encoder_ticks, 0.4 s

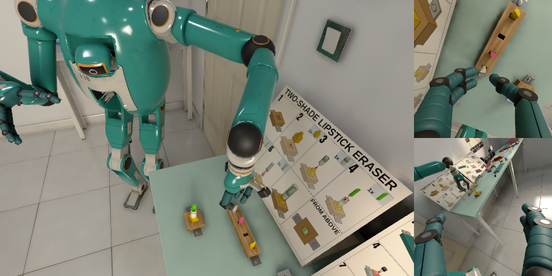R joints 21 13 3 132 69 -84 84, 391 -47 215, 33 89 -32, 80 -44 -41, 126, tips 0 -75 146, 12 74 147, -12 74 147. L joints 48 83 -47 80 -93 78 -27, 444 537 67, -2 4 -100, 81 -59 -4, 20, tips 0 19 146, 12 -18 147, -12 -18 147. Torso joints 470. Base. Camera 794 500 615, -73 -11 -68, -18 98 4
2288,2192,2078,3553,2830,1098,3009,126,0,-75,146,12,74,147,-12,74,147,2597,2995,1514,2961,991,2941,1737,20,0,19,146,12,-18,147,-12,-18,147,470,0,0,2048

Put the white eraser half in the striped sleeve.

2288,2192,2078,3553,2830,1098,3009,126,0,-75,146,12,74,147,-12,74,147,2584,2970,1503,2944,974,2915,1724,20,0,19,146,12,-18,147,-12,-18,147,470,0,0,2048
